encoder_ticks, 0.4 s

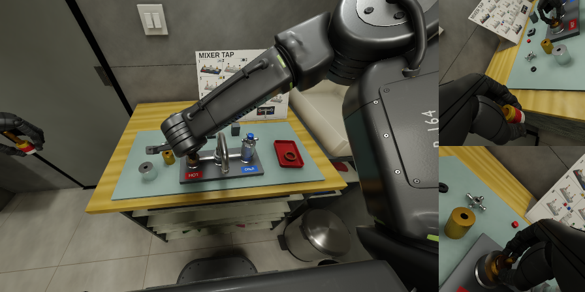R joints 126 5 -118 116 75 -66 115, 438 50 77, 1 0 -100, 100 -1 1, 14, tips 11 24 104, 20 51 105, 6 51 106, -8 33 50, -17 33 45. L joints 106 94 -82 105 114 -81 -30, 405 420 182, 0 0 -100, -72 69 0, 15, tips 12 -23 104, 20 -51 105, 5 -51 105, -8 -36 47, -18 -35 43. Torso joints 627. Base. Head -6 48. Camera 132 -6 446, 67 -7 -74, -10 -99 0
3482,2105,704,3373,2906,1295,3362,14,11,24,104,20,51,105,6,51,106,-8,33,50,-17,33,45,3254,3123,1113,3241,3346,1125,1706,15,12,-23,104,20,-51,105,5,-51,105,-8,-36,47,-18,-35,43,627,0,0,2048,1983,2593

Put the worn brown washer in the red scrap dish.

3501,2119,725,3372,2936,1286,3336,0,16,51,93,18,37,100,5,36,98,-8,33,49,-17,33,45,3254,3125,1114,3243,3347,1124,1706,0,13,-36,101,19,-44,103,5,-46,103,-9,-36,47,-18,-35,42,628,0,0,2048,1982,2593
